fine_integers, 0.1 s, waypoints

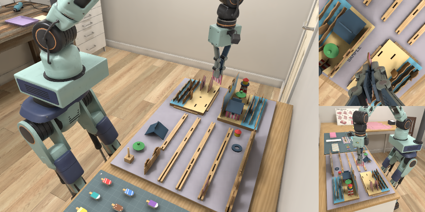R 526 291 190, 0 1 -100, -57 -82 -1, 2. Base. Camera 718 -564 662, -37 71 -60, 88 47 1
52637,29105,19008,-29915,9394,-21,172,0,0,0

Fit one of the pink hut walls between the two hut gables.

50015,34748,18425,-30831,5781,-16,0,24,56,4
